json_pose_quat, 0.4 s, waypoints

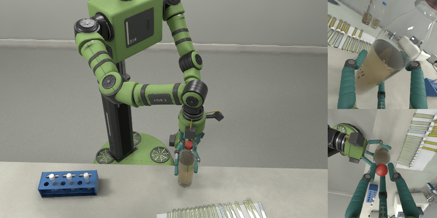R 607 -204 1130, 0 0 -100, 99 10 0, 31. L 607 -226 1002, 61 -77 -16, -31 -43 85, 80. Camera 1019 -745 1962, -50 50 -70, 70 72 2
{"right": {"position": [0.607, -0.204, 1.130], "rotation": [0.003, 0.670, 0.742, 0.001], "gripper": 0.031}, "left": {"position": [0.607, -0.226, 1.002], "rotation": [0.533, 0.761, 0.053, 0.367], "gripper": 0.080}}

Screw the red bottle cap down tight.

{"right": {"position": [0.606, -0.203, 1.128], "rotation": [0.001, 0.875, 0.484, 0.000], "gripper": 0.026}, "left": {"position": [0.608, -0.226, 0.999], "rotation": [0.531, 0.764, 0.057, 0.362], "gripper": 0.075}}
